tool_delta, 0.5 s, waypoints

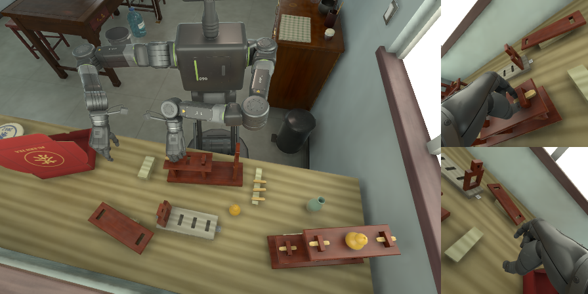R -455 778 442, 0 100 -1, -7 -1 -100, 38, tips 15 10 124, 15 83 125, 6 43 74, -10 40 66, -21 39 59. L -195 798 426, 2 100 0, 0 0 100, 0, tips 16 -37 124, 16 -59 125, 7 -45 63, -10 -43 56, -22 -41 51. Base. Camera 947, -1 86 51, 100 1 0

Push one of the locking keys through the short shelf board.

R500500500501501500499t500500500i500499500m500500500r500500501l500500500 L500500500500500500503t500503500i500499500m500501500r500500500l500500500 B500500500
